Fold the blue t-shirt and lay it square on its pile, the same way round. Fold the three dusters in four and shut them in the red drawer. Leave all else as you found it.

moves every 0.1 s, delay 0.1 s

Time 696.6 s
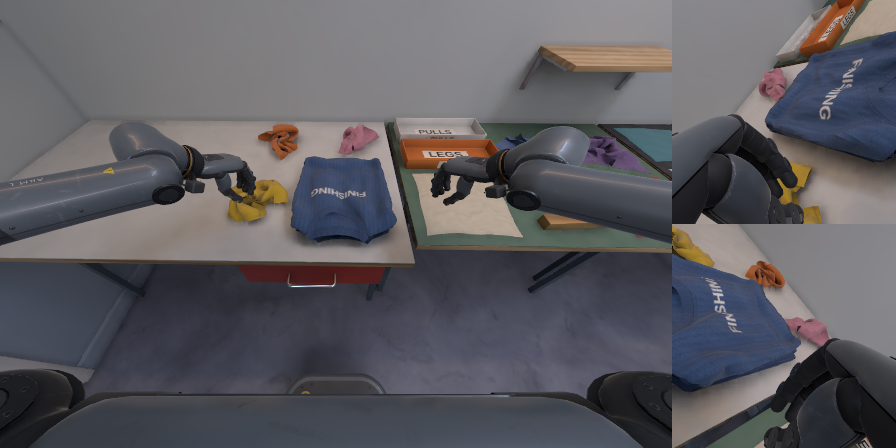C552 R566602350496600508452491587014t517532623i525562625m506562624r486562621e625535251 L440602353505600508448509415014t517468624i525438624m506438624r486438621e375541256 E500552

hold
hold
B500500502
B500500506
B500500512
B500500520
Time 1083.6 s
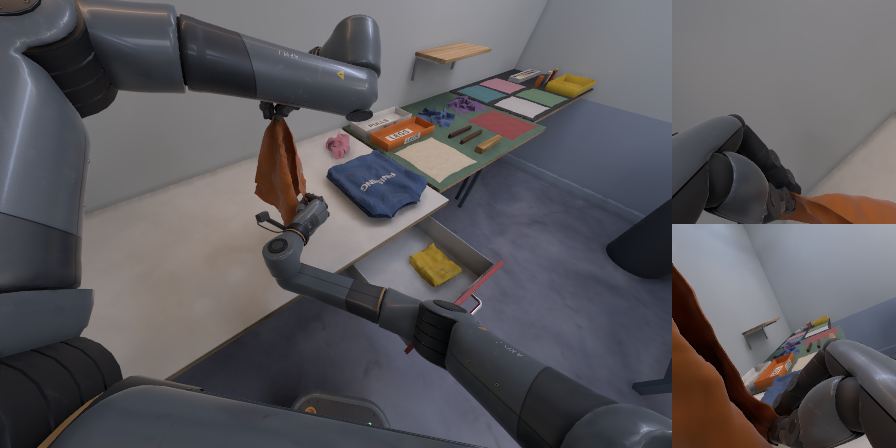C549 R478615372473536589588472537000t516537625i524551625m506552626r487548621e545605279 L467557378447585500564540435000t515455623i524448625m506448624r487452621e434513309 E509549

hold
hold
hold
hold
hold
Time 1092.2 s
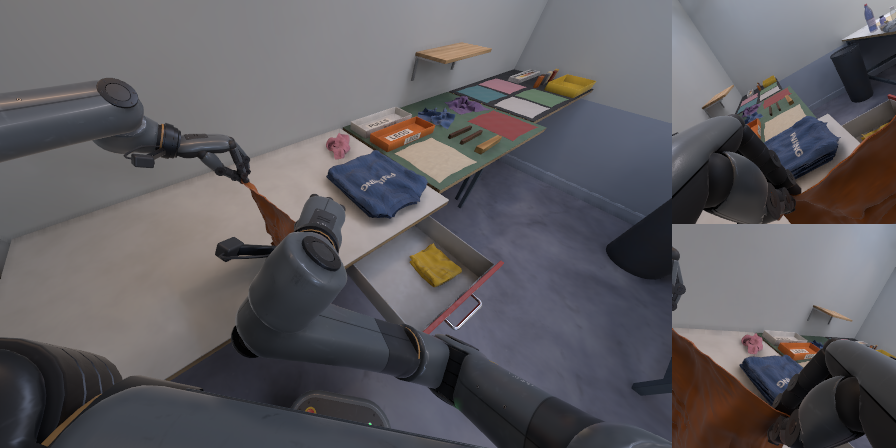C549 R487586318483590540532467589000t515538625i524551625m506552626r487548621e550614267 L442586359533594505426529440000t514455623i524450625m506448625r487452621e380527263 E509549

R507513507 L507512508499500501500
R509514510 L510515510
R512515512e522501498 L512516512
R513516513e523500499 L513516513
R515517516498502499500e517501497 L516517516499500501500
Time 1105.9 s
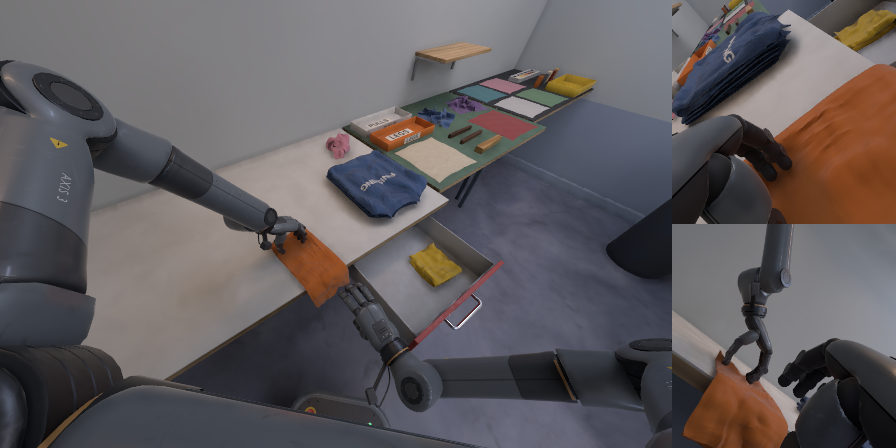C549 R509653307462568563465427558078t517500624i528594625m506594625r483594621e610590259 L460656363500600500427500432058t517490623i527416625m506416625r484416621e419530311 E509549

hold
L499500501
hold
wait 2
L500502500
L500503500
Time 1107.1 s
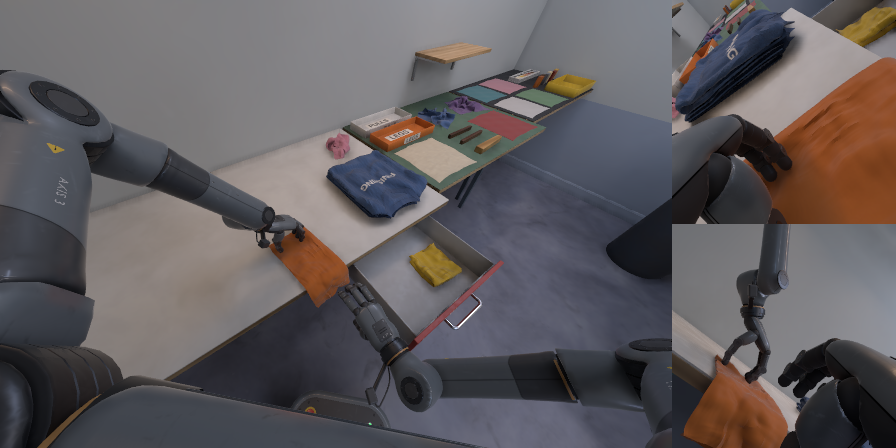C549 R509653307462568563465427558078t517500624i528594625m506594625r483594621e610590260 L459656365500600500427501432058t517491623i527417625m506417624r484416621e417532311 E509549

L493503505t499499501
L494503505m500499501
L494503505
hold
Lt499500500r500501500
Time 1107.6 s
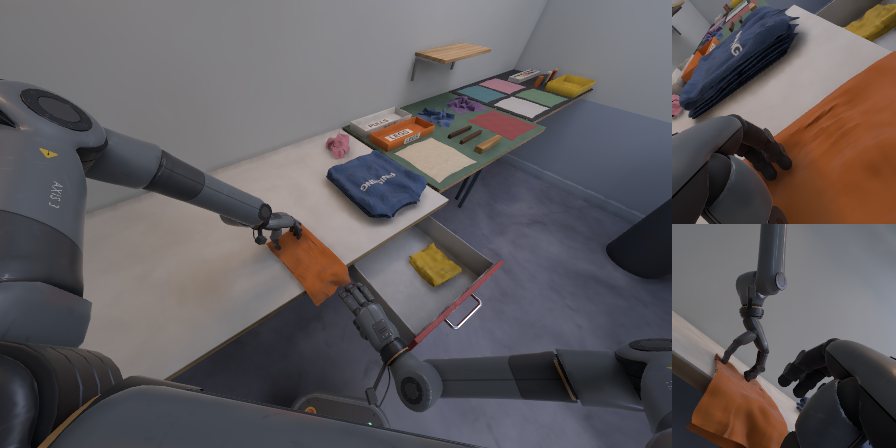C549 R509653307462568563465427558078t517500624i528594625m506594625r483594621e610590260 L456656368500600500427500432058t517491624i527416625m506416625r484416621e414534310 E509549

L498504500t500496500i500503500m500501500r500506500
Lt500492499i500505500m500503500
Lt500489499i500506500m500504500
Li500505499m500504499r500503500
Lt500495500i500504500m500505500r500505500
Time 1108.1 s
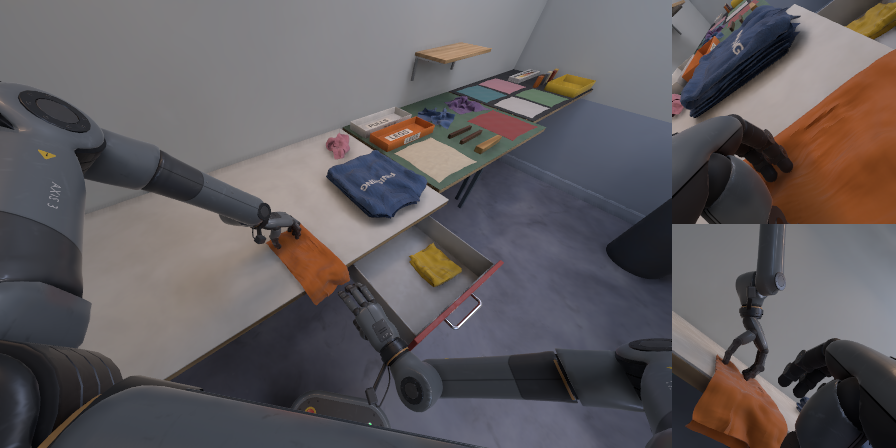C549 R509653307462568563465427558078t517500624i528594625m506594625r483594621e610590260 L456656368500600500427500432050t517485624i527420625m506418624r485422621e414534310 E509549

Li500503500r500505500
Lt500499500m500503500r500504500
Li500502500m500503500r500504500
hold
hold
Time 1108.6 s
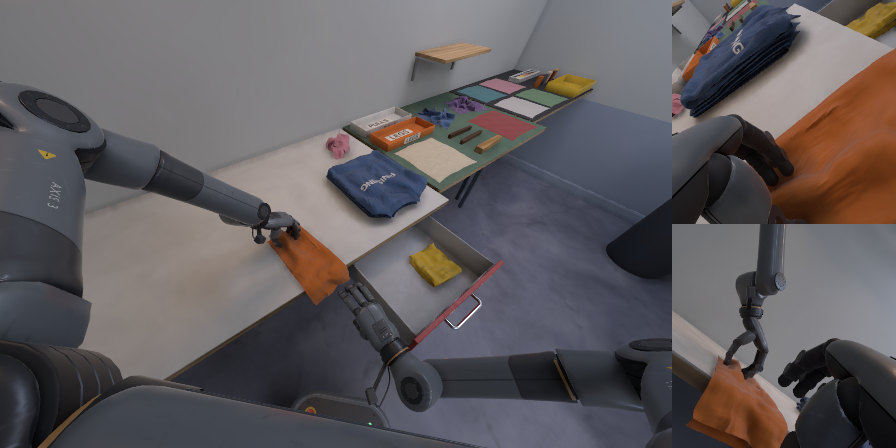C549 R509653307462568563465427558078t517500624i528594625m506594625r483594621e610590260 L455656368500600500427500432042t517482623i526424625m506423624r485428621e414534310 E509549

Lr500501500
R497504506502500501500t500494500i501506500m500506500r499506500 Lr500501500
R491511515506501503500t500491499i501509500m500509500r499509500
R487516521509502505500
R487517522510503506500
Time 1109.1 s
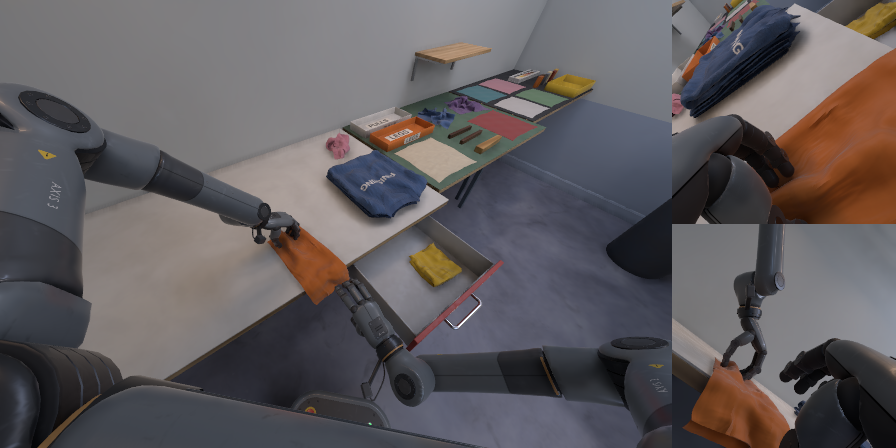C549 R507656311461563567468422554092t516493623i529602625m506601625r483601621e607593261 L455656368500600500427500432041t517483623i526425625m506425624r485430621e414535310 E509549

R488515520510503506500
R489514517510503505500
R490512515509502505500
R490511514507501504500
R491510513506500503500 Lt500499500
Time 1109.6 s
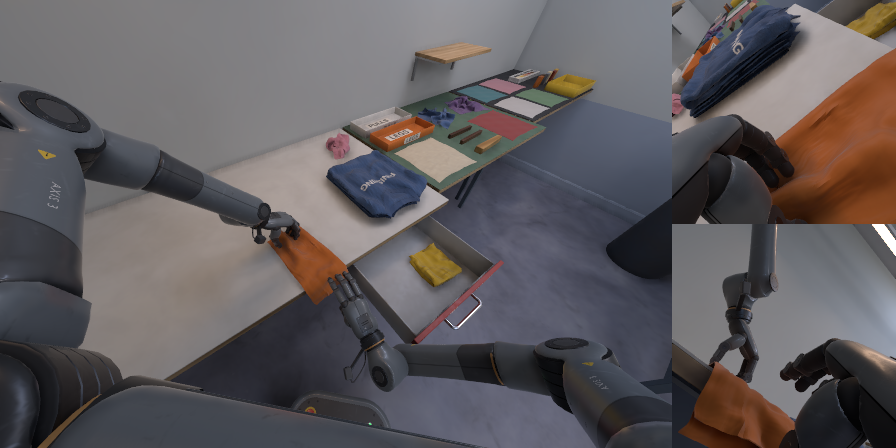C549 R500663322458544579479410539095t516491623i529603625m506603625r482603621e590606264 L455656368500600500427500432041t517482623i526425625m506425624r485430621e414534310 E509549

R491509512506500503500
R492508511506500503500
R492506511505500503500
R495504513504501502500 Lm500501500r500501500
R500501501500500500500 L501501502i500501500
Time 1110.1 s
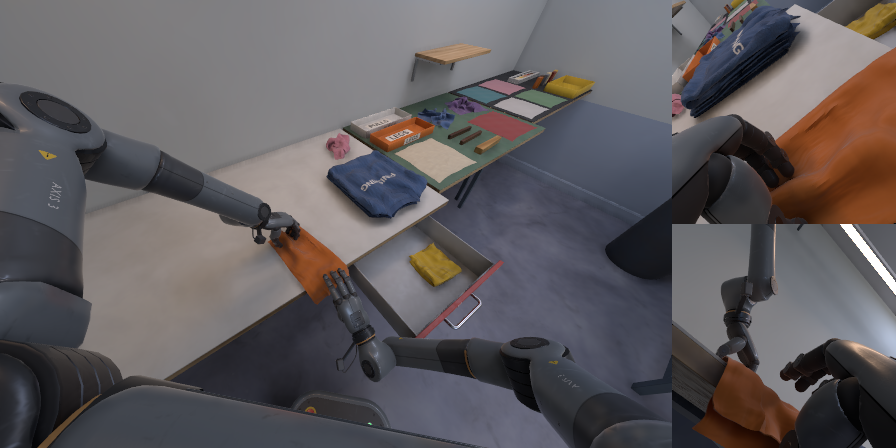C549 R497666326456536582483407531095t517491623i529603625m506603625r482603621e583610266 L456656369500600500427500432040t517481623i526425625m506425624r485430621e414535311 E509549

hold
hold
hold
hold
R500499498500505500500
R499498494500510501500
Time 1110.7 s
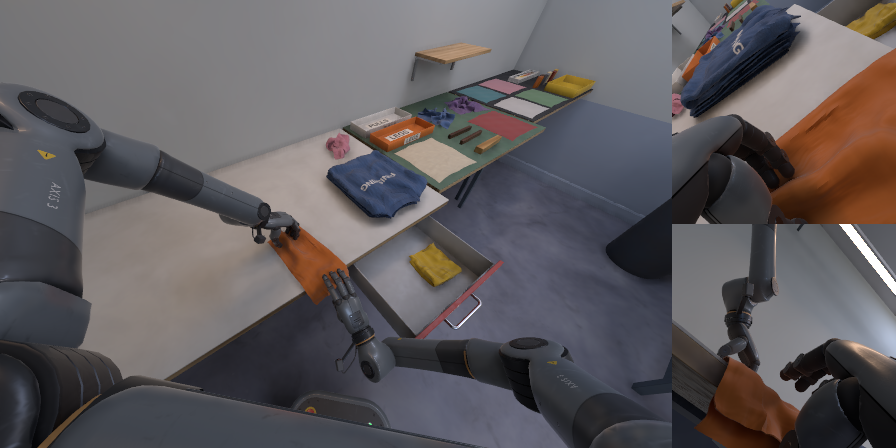C549 R496666326456535582483406531095t517491623i529603625m506603625r482603621e582610266 L456656369500600500427500432039t517482623i526426625m506425624r485431621e414535310 E509549

R496498492500511501500
R496499495500512500500
R496501500501512500500
R497504504502512500500 Lm500501500
R496504508502512501500
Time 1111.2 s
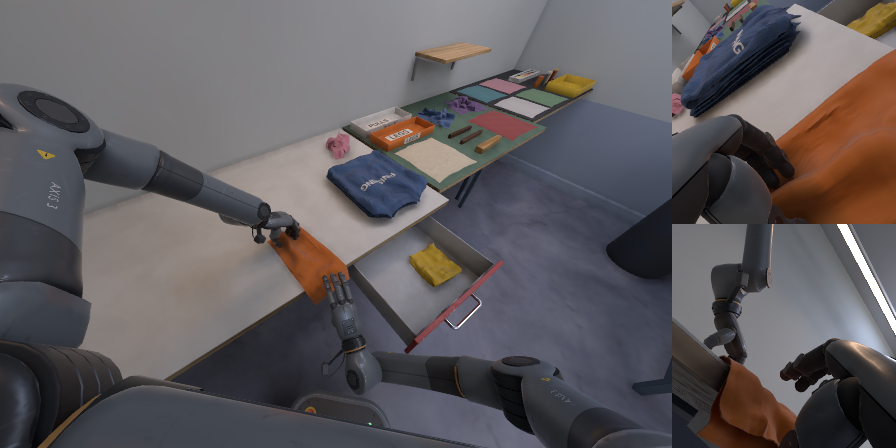C549 R495665323473534590490406533095t517491623i529603625m506603625r482603621e577616259 L455656368500600500427500432039t517482623i526426625m506426624r485431621e414535310 E509549

R495504509502511501500
R495502510502507500500
R496501511502502500500 Lr500501500
R498500512
R498500512501500500500
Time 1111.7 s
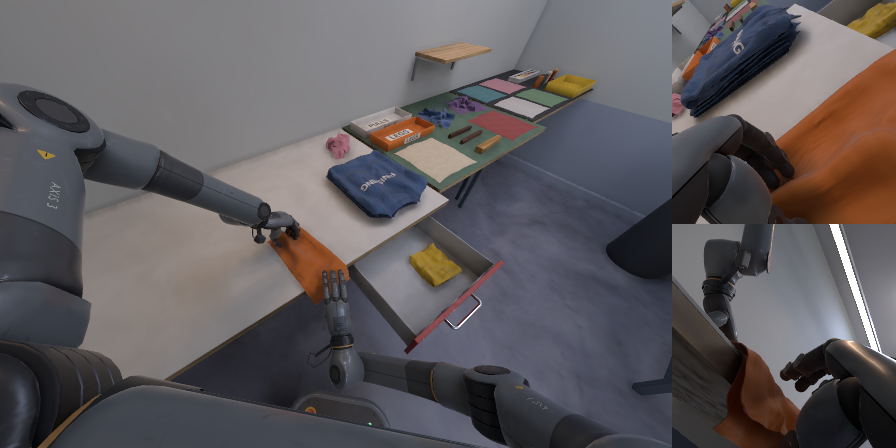C549 R494667329487530594496405530095t517491623i529603625m506603625r482603621e566619257 L456656368500600500427500432039t517481623i526426625m506426624r485432621e414534310 E509549

R498500513501500500500
R497500513
R498500508501500500500
hold
hold
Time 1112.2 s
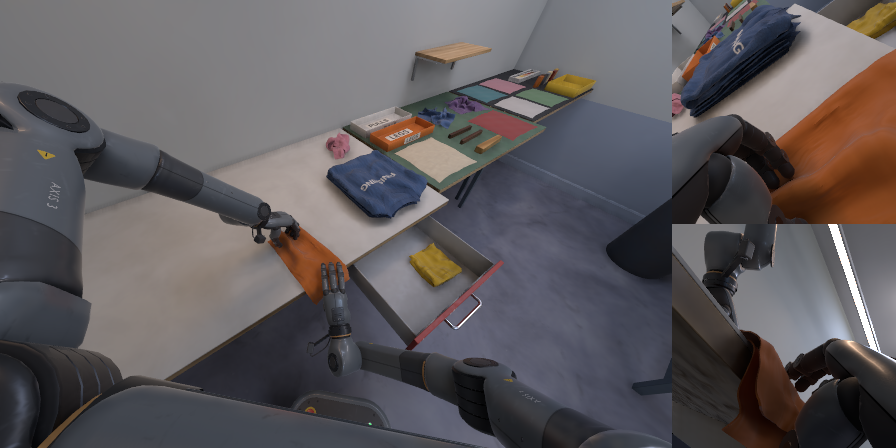C549 R492666335486528595496404528095t517491623i529603625m506603625r482603621e562619259 L456656368500600500427500432039t517482623i526427625m506426624r486432621e414534310 E509549

R501495500
R502491499
R504489495
R506490492t500502501i500498500m500498500r500498500
R505491493499498500500
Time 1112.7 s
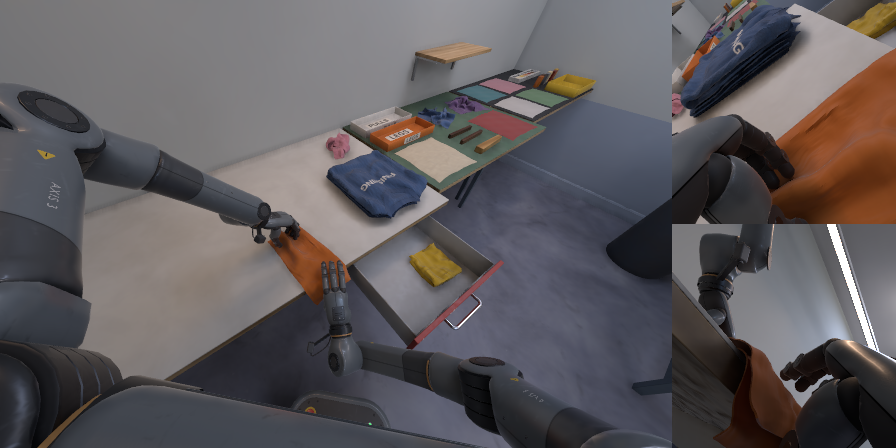C549 R493663334486528595496404528095t517491623i529603625m506603625r482603621e565618259 L456656368500600500427500432039t517482623i526427625m506426624r486432621e414534310 E509549

R504492495497496500500
R504492496497495500500
R503493497497495499500t500502500i500497500m500497500r500498500
R502493497496493499500t500503500i500495500m500495500r500496500
R502493497494491499500t500504500i500495500m500495500r500496500
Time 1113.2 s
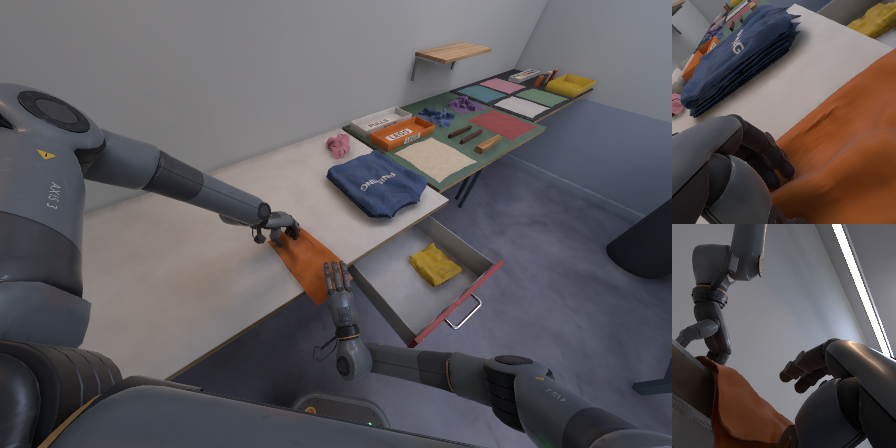C549 R495659331481533593494405532090t517493624i528599625m506600625r483601621e576615260 L455656368500600500427500432039t517482623i526427625m506426624r486432621e414534310 E509549

R503494498493491498500t500504500i500496500m500495500r500496500
R502495499494491498500t500506500i499495500m500494500r501494500
R501495499495491498500t500510500i499490500m500489500r501489500
R500496499495492498500t500511500i499490500m500490500r501489500
R500497500495493498500t500504500i500496500m500495500r500496500
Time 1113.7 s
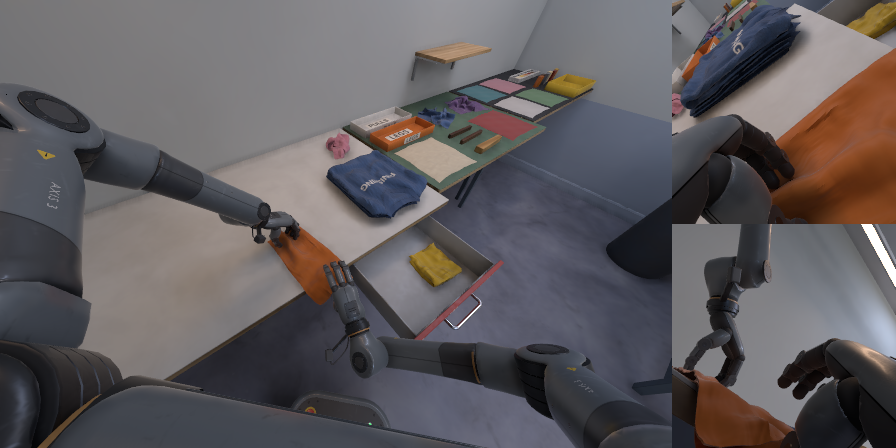C549 R496656329467544584484410541071t517502624i527589625m506590625r483591621e587609263 L455656368500600500427500432039t517482623i526427625m506426624r486432621e414535310 E509549

R500497500495493498500t500503500i500497500m500497500r500496500
R500497500495493498500t500499500i500499500m500499500r500496500e511486509
R500498500495494498500t500507500i500495500m500497500r501493500
R500499500497496499500t500500499i500499500m500499500r500500499
Rt500503500i500497500m500498500r500499500
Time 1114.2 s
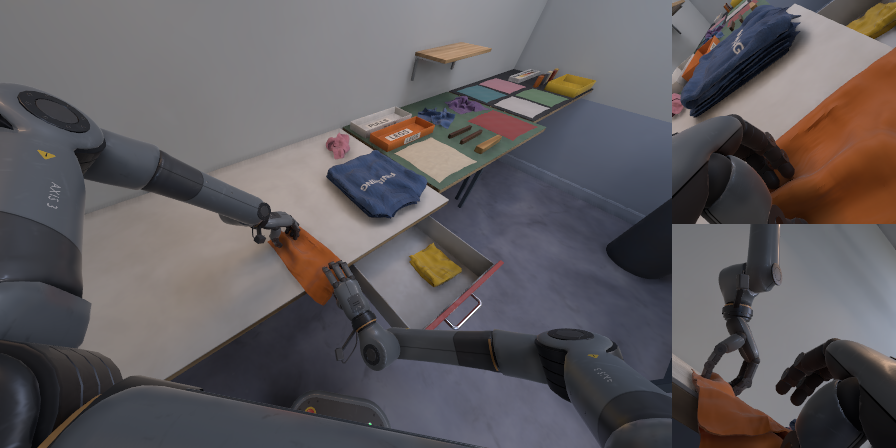C549 R496655328459553575475415547057t517509624i527582625m506583625r484581621e593602267 L455656368500600500427500432039t517482623i526427625m506426624r486432621e414535310 E509549

Rt500499500i500502500m500501500r500503500
hold
hold
hold
R500501500499498499500t500503500i500497500m500497500r500497500
R500502499498497499500t500508500i499492500m500491500r501491500
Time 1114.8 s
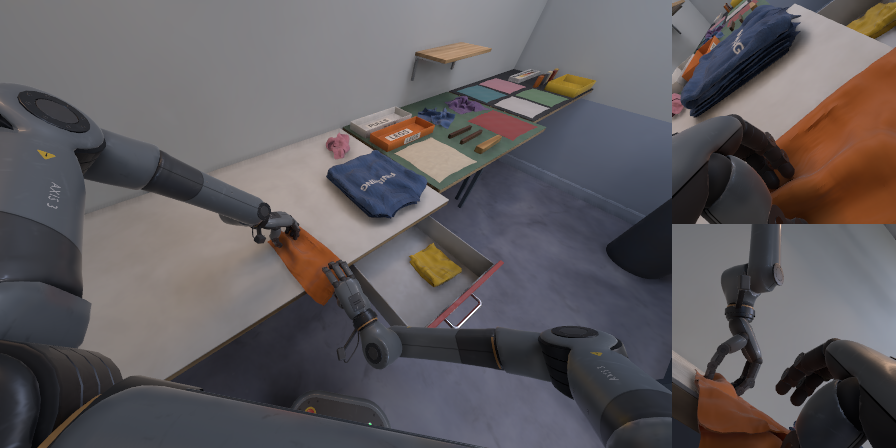C549 R496655328458553574475415547056t517510624i527583625m506583625r484583621e594601267 L455656368500600500427500432039t517482623i526427625m506426624r486432621e414534310 E509549

R501503499498497499500t500512500i499488500m500488500r501488500
R501503499498497498500t500511500i499488500m500488500r501488500
R501502499498496498500t500510500i499494500m500495500r500495500
R500502499498496499500t500503500i500495500m500495500r500495500
R500501499498496499500t500504500
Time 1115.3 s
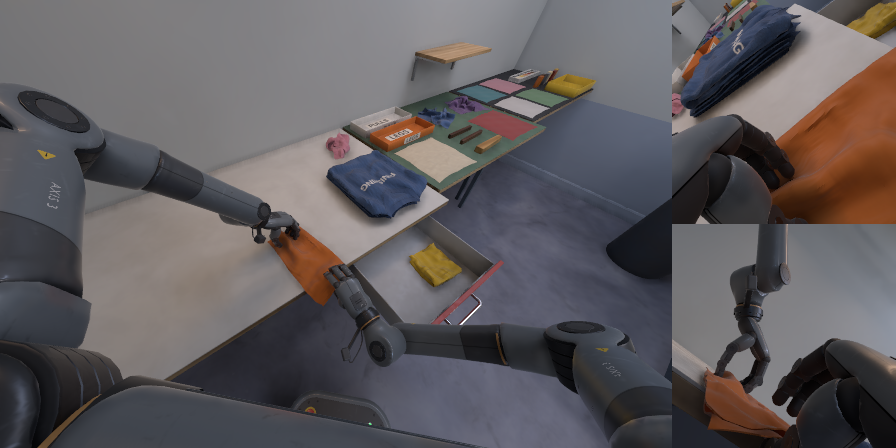C549 R496656328456557569469418548029t517524624i526569625m506569625r485569621e596599269 L455656368500600500427500432039t517482623i526427625m506426624r486432621e414535310 E509549

R501501500498497499500t500506498i500495499m500497499r501493500
R501501500498497499500t500502500i500497500m500498500r500498500
R500501499499497499500t500504500i500495500m500495500r500494500
R500501499499498499500i500496500r500494500
R500501499498498499500t500504500i499494500m500495500
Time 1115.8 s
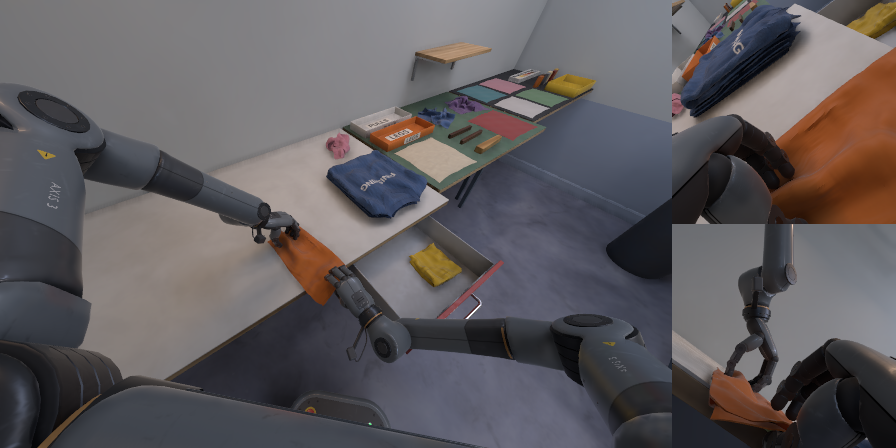C549 R496657327453560565465420549019t517529624i525563625m506564625r486563621e597596270 L455656368500600500427500432039t517482623i526427625m506426624r486432621e414534310 E509549

R501501499498497499500t500504500i500495500m500495500r501494500
R501501500499497499500t500504500i500495500m500495500r501494500
R501501500499498499500t500504500i499494500m500495500r501494500
R501500500498498498500t500505500i499494500m500495500r501494499
R500500500498498498500t500505500i499494500m500495500r500494499
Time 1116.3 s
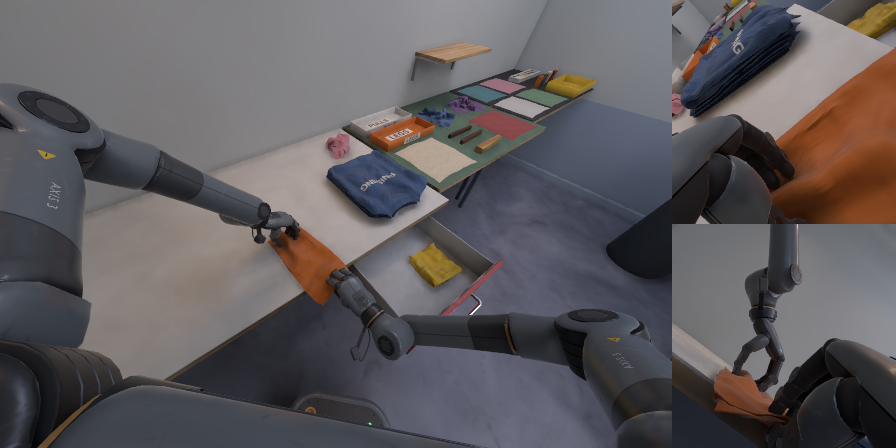C549 R497658326451562561461422549004t517535624i524555625m506556625r487553621e598594271 L455656368500600500427500432039t517482623i526427625m506426624r486432621e414534310 E509549

R500500500499498499500t500505500i499494499m500494500
Rt500506500m500494500r500498500
Rt500507498i500495498m500498499
Rt503523491i499486494m500493496
Rt505536482i498478489m500489493
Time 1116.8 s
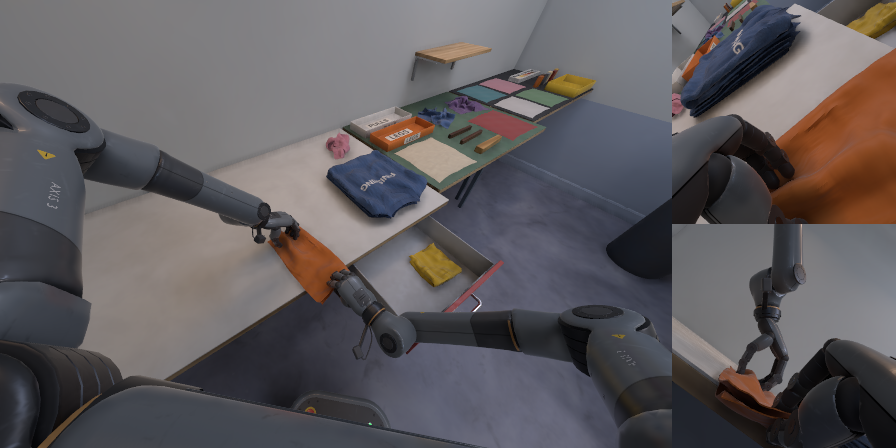C549 R497658326451564559459423549000t516537625i524552625m506551626r487547621e599592272 L455656368500600500427500432039t517482623i526427625m506426624r486432621e414534310 E509549

Rt506541478i498474487m500486492
hold
L500497500t500502500i500497500m500497500r500495500
L500493499t500507500i501492500m500492500r499488500
L500488500t500510500i501489500m500489500r499487500
L499484500t500509500i501491500m500491500r499487500
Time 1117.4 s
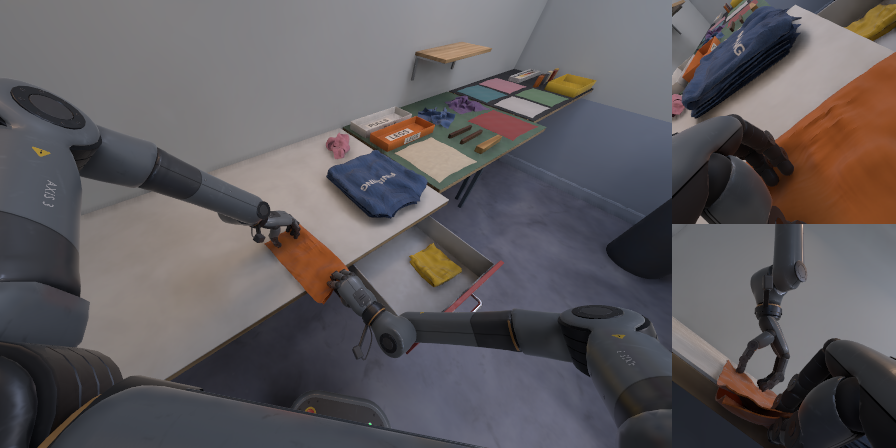C549 R497658326451564559459423549000t515538624i524551625m506551625r487547621e599592272 L455655368500600500427500432048t517486623i526421625m506421624r485424621e414533309 E509549

L494481499502499498500t500505500
L487478499505499496500
L477474498506499494500
L470471496505499494500
L467471494505499494500
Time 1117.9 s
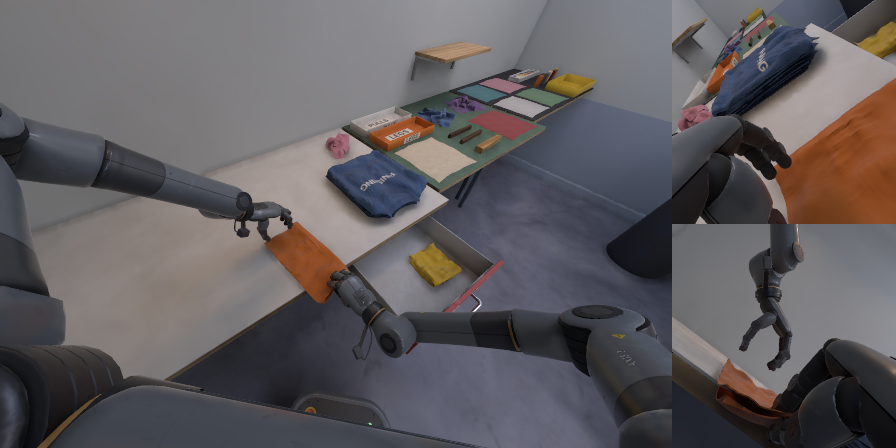C549 R497658326451564558459423549000t515538624i524551625m506551625r487547621e599592272 L448643367506600507429509431062t517492623i527414625m506414624r484414621e403529301 E509549

L468471492505498494500t500501500i500499500m500499500r500499500
L470472491506497495500
L473473489506497495500
L474474488505497495500
L473474487505497495500
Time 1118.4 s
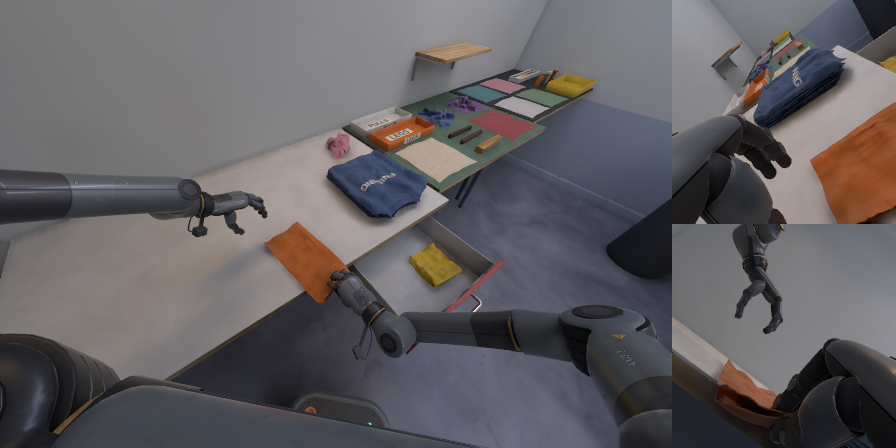C549 R497658326451564559459423549000t515538624i524551625m506551625r487547621e599592272 L433628363515597517433523429063t517493623i527413625m506413624r484413621e383532276 E509549

L474474487505497495500
L474474486505497495500
L474474485505497495500
L473475484505496495500
L473475483505496495500
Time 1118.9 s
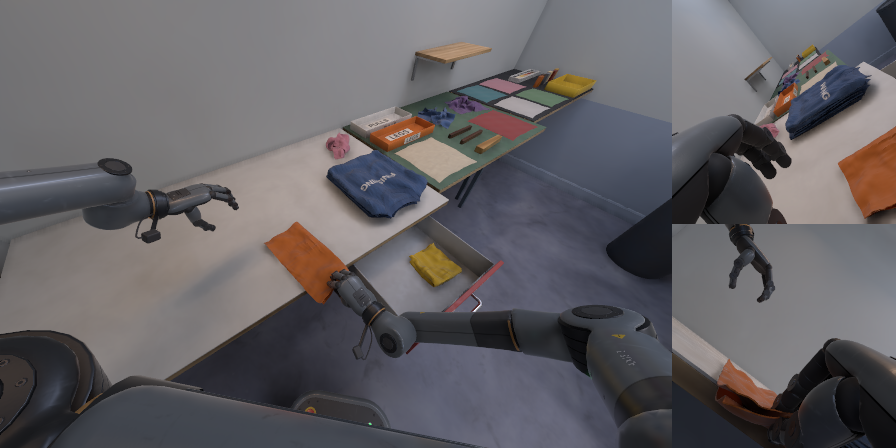C549 R497658326451564559459423549000t515538624i524551625m506551625r487547621e599592272 L418614355522594528441535428063t517493623i527413625m506413624r484413621e378529256 E509549

L475477482505497495500
L484487488
L495496496
R501501501
hold
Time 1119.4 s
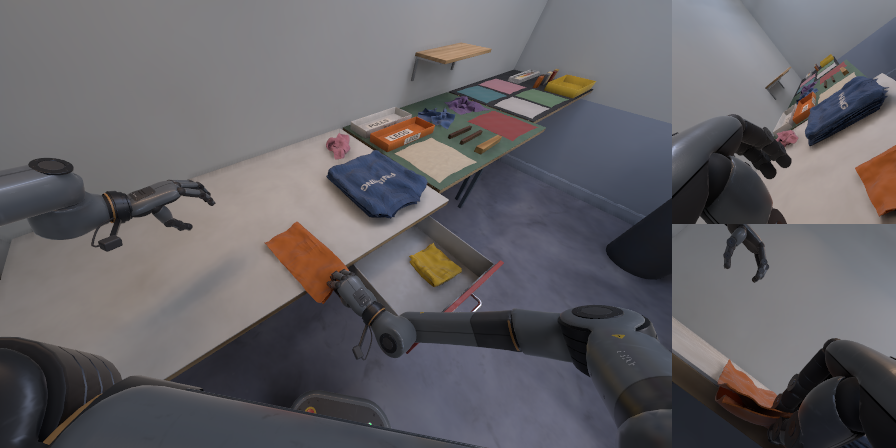C549 R497658326451564559459423549000t515538624i524551625m506551625r487547621e599593272 L410606349525590534446543428063t517493623i527413625m506413624r484413621e377531240 E509549

hold
L500500499
L500500499
L500500499
hold
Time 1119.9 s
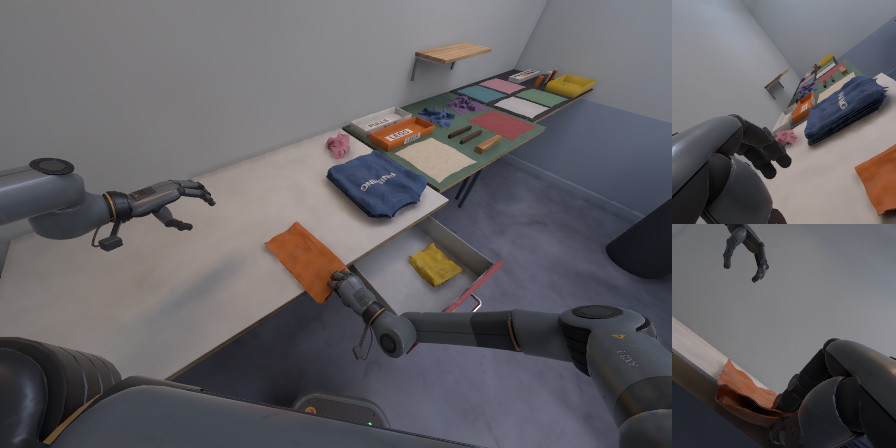C549 R497658326451564559459423549000t515538624i524551625m506551625r487547621e599592272 L410606349525591534446542428063t517493623i527413625m506413624r484413621e377531241 E509549

hold
hold
R497487504497501498500
R495474509494502495500e510486503
R494467511492502494500e510483504
R493467511492502494500e507484505
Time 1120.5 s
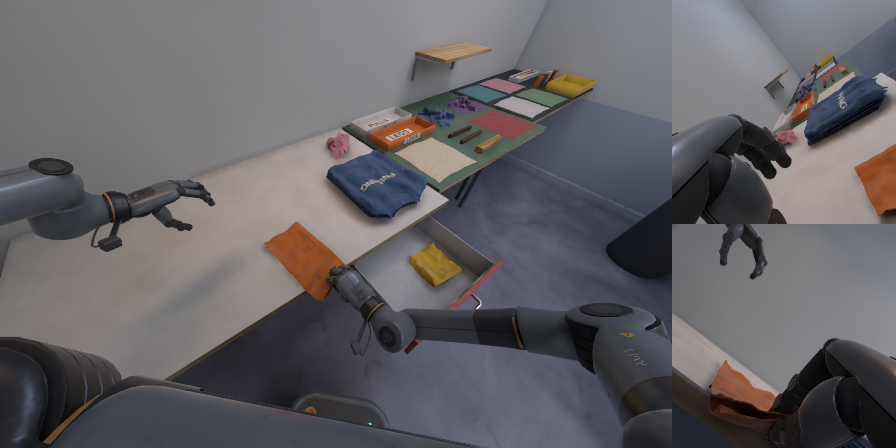C549 R496651329455570555456429555000t515538624i524551625m506551625r487547621e602588273 L410606349525591534446542428063t517493623i527413625m506413624r484413621e377531240 E509549

R491465513493502494500e504483509
R490465515492502494500e500479515
R489464517491503494500e496473521
R488464517491503494500e492468525
R489464515492502494500e490462526
